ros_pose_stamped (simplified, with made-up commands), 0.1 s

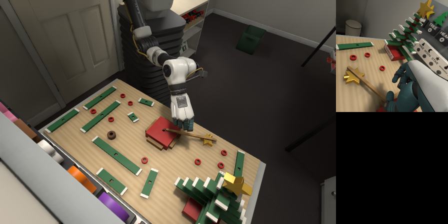R 641 -233 110, 16 12 -98, 90 -42 10, 11, tips 18 28 106, 17 65 108, 7 44 74, -10 40 66, -22 39 60. Base. Camera 876 -555 637, -48 43 -77, 56 82 11
pose: {position: {x: 0.6408, y: -0.2331, z: 0.1096}, orientation: {x: -0.835, y: -0.541, z: -0.102, w: 0.007}}
gripper: {position: 0.0111}
thumb: {thumb_x: 0.0176, thumb_y: 0.0284, thumb_z: 0.1063}
index: {index_x: 0.0174, index_y: 0.0654, index_z: 0.1081}
middle: {middle_x: 0.0065, middle_y: 0.0437, middle_z: 0.0742}
ring: {ring_x: -0.0099, ring_y: 0.0399, ring_z: 0.0660}
little: {little_x: -0.0216, little_y: 0.0393, little_z: 0.0596}
base: {forward: 0.0000, left: 0.0000, turn_left: 0.000}

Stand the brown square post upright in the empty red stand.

pose: {position: {x: 0.6408, y: -0.2270, z: 0.1007}, orientation: {x: -0.875, y: -0.473, z: -0.098, w: 0.044}}
gripper: {position: 0.0115}
thumb: {thumb_x: 0.0175, thumb_y: 0.0283, thumb_z: 0.1063}
index: {index_x: 0.0174, index_y: 0.0652, index_z: 0.1081}
middle: {middle_x: 0.0065, middle_y: 0.0437, middle_z: 0.0743}
ring: {ring_x: -0.0100, ring_y: 0.0399, ring_z: 0.0660}
little: {little_x: -0.0215, little_y: 0.0391, little_z: 0.0592}
base: {forward: 0.0001, left: 0.0000, turn_left: 0.000}
